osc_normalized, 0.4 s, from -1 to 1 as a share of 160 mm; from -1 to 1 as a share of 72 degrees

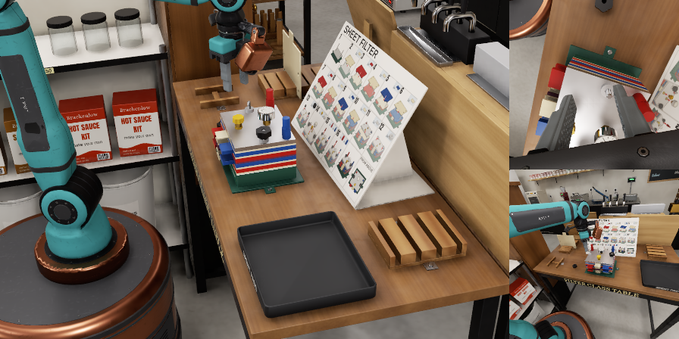R 466 -234 185, 0 1 -100, 93 37 1, 43. Camera -73 -1692 897, 31 79 -52, 92 -39 -4

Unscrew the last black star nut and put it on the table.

[-0.007, -0.344, -0.001, 0.003, -0.005, -0.611, 0.22]
